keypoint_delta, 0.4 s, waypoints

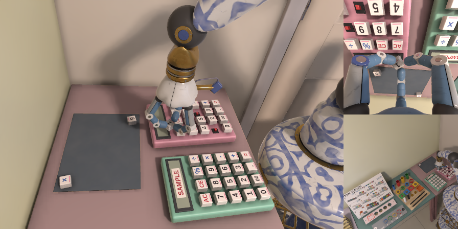R 49 440 448, 0 100 0, -31 0 -95, 21, tips 0 -20 133, 14 8 132, -17 11 133. Base. Camera 505, 7 67 74, 99 -11 0

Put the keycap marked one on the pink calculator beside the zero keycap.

R588500515509500480499500520t500502499i501500500m502496498 B500500500
